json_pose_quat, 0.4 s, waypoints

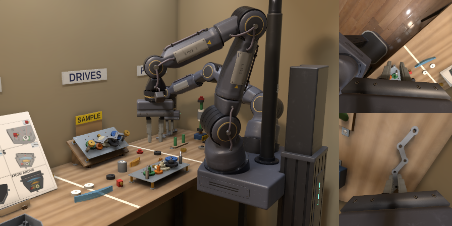R 654 -307 23, 0 0 -100, 88 48 0, 11. L 182 400 221, 0 0 -100, 74 68 0, 23. Camera -516 1254 524, 59 -78 -20, -80 -60 0
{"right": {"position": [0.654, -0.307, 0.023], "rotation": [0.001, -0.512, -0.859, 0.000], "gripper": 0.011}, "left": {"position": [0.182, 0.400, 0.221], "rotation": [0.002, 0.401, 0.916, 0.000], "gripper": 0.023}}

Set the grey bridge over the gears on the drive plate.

{"right": {"position": [0.636, -0.283, 0.103], "rotation": [0.000, -0.386, -0.922, 0.000], "gripper": 0.000}, "left": {"rotation": [0.002, 0.403, 0.915, 0.000]}}
